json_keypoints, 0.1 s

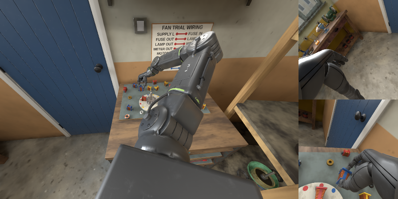R 281 -653 971, 9 24 -97, 93 -36 0, 14, tips 13 21 104, 13 58 105, 5 38 53, -8 34 48, -18 34 43. L 504 262 1067, 0 0 -100, -100 0 0, 81, tips 13 10 103, 18 -89 104, 3 -90 105, -11 -90 102, -24 -88 86. Base. Head -75 43. Camera 73 -81 1406, 19 -71 -68, -97 -26 0
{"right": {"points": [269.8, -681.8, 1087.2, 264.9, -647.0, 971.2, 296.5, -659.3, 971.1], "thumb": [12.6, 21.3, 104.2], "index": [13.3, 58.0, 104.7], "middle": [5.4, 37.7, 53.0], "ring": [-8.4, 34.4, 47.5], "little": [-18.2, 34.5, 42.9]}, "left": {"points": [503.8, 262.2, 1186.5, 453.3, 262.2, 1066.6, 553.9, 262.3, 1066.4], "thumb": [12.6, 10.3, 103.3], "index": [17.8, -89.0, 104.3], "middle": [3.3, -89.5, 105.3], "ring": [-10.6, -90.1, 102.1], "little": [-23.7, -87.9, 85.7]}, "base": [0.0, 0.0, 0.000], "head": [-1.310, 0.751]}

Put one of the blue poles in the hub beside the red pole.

{"right": {"points": [233.7, -666.5, 1082.1, 238.9, -633.6, 966.4, 256.5, -643.1, 966.2], "thumb": [13.7, 28.8, 102.2], "index": [14.1, 50.3, 102.9], "middle": [5.4, 37.7, 52.9], "ring": [-8.4, 35.4, 46.5], "little": [-18.2, 35.5, 42.9]}, "left": {"points": [504.0, 262.2, 1186.4, 453.6, 262.2, 1066.4, 554.2, 262.2, 1066.3]}, "head": [-1.308, 0.751]}
